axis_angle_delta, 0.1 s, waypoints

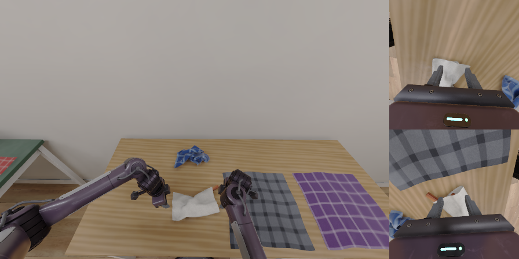R 387 -132 910, 2 17 -98, -98 20 2, 53. L 390 136 907, 2 -17 -99, 97 24 -2, 53. Base. Head 0 45. Camera 136 1 1635, 70 0 -71, 0 -100 0

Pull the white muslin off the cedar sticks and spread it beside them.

right position: 1.0 1.0 -0.5; rotation: -0.20 0.08 -0.98 7.7; gripper: 5.1
left position: 1.0 -0.5 -0.5; rotation: 0.11 0.10 0.99 8.7; gripper: 5.2
base: 0.0 0.0 0.0
head: 0.1 0.0
